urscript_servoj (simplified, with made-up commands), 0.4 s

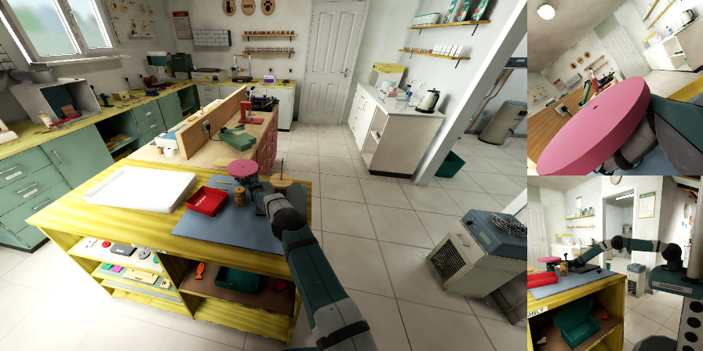R joints -17 75 48 -23 83, 900 289 910, 57 79 -21, 81 -58 -1, 76, tips 15 1 124, 22 92 125, 4 92 125. Torso joints 569. Base. Head 0 36. Camera 28 173 1537, 81 0 -59, -1 -100 0
servoj([-0.2909, 1.3131, 0.8344, -0.4042, 1.4476])
rq_move(54)
set_thumb([0.015, 0.001, 0.124])
set_index([0.022, 0.092, 0.125])
set_middle([0.004, 0.092, 0.125])
set_torso([0.569])
set_base([0.000, 0.000, 0.0000])
set_head([-0.0051, 0.6264])

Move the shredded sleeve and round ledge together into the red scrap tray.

servoj([-0.2569, 1.1748, 1.1216, -0.5556, 1.4546])
rq_move(21)
set_thumb([0.015, -0.005, 0.124])
set_index([0.022, 0.098, 0.125])
set_middle([0.004, 0.099, 0.125])
set_base([0.000, 0.000, -0.0003])
